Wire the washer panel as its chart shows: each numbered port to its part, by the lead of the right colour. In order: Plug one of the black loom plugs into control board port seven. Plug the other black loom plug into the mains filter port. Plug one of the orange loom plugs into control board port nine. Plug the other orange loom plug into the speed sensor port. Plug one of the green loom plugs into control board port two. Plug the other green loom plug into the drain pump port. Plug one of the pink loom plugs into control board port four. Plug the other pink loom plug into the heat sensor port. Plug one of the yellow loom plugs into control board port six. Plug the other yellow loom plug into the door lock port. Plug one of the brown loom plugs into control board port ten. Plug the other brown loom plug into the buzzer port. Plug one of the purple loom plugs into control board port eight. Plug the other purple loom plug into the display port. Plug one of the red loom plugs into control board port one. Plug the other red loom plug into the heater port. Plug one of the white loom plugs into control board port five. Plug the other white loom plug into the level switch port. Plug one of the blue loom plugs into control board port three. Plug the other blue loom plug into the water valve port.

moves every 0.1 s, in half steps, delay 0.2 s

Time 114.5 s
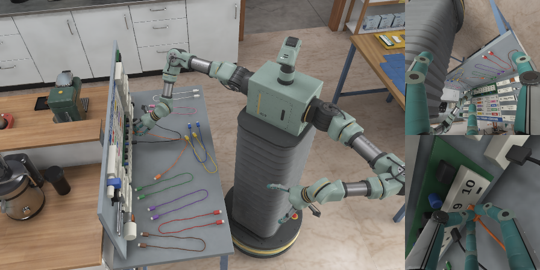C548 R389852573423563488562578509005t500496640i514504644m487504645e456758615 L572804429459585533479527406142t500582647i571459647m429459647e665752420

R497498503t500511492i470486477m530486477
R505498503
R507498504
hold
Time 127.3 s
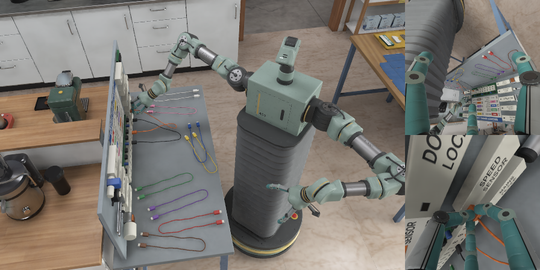C548 R385836601423562488562578509005t500497640i514504644m486503644e470745631 L571804429459585533479527406142t500582647i571459647m429459647e665752420

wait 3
R505496503
R507494502
hold
hold
Rt500511492i469488478
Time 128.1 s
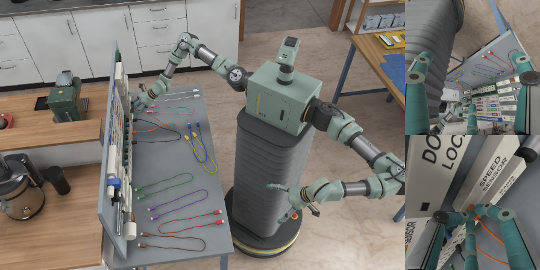C548 R385836601423562488562578509005t500497640i514503644m486503644e470745631 L571804429459585533479527406142t500582647i571459647m429459647e665752420

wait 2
Rt500491500i503503498m497503498
Rt500489499i507504499m493504499
Rt500490498m493505499
Rt500495500i507505498m493505498
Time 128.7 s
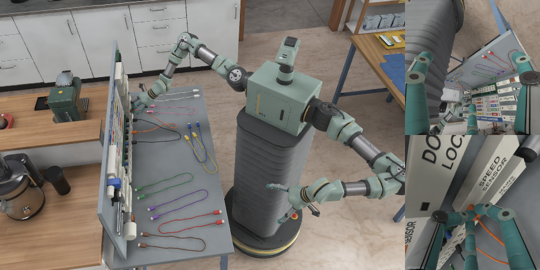C548 R385836601423562488562578509012t500491639i516504643m484504643e471745631 L571804429459585533479527406142t500582647i571459647m429459647e665752420

Rt500499504i504504501m496505501
Rt500499507i500503503m500503503
Rt500498506i496501503m504501503
Rt500498504i496501503m504500503
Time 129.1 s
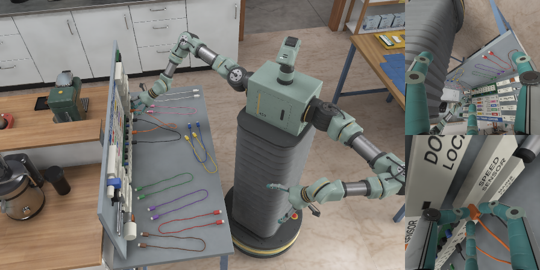C548 R386835601423562488562578509026t500486642i522510644m478510644e471745631 L571804429459585533479527406142t500582647i571459647m429459647e665752420

R502498501t500498502m503500501
hold
hold
Rt500499500
hold
